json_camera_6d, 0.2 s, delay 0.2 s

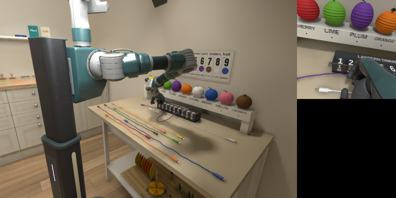R 57 38 1187, -25 74 63, 88 -9 46, 14, tips 17 26 106, 17 68 108, 6 43 74, -10 40 66, -21 39 60. Base. Camera 442, 2 -96 -29
{"arm": {"position": [0.057, 0.038, 1.187], "rotation": [-0.398, -0.669, 0.627, 0.882, -0.090, 0.463], "gripper": 0.014, "thumb": [0.017, 0.026, 0.106], "index": [0.017, 0.068, 0.108], "middle": [0.006, 0.043, 0.074], "ring": [-0.010, 0.040, 0.066], "little": [-0.021, 0.039, 0.060]}, "base": [0.000, 0.000, 0.000]}

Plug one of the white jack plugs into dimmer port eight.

{"arm": {"position": [0.032, 0.056, 1.211], "rotation": [-0.590, -0.636, 0.497, 0.741, -0.182, 0.647], "gripper": 0.014, "thumb": [0.017, 0.026, 0.106], "index": [0.017, 0.068, 0.108], "middle": [0.006, 0.043, 0.074], "ring": [-0.010, 0.041, 0.065], "little": [-0.021, 0.039, 0.060]}, "base": [0.000, 0.000, 0.000]}
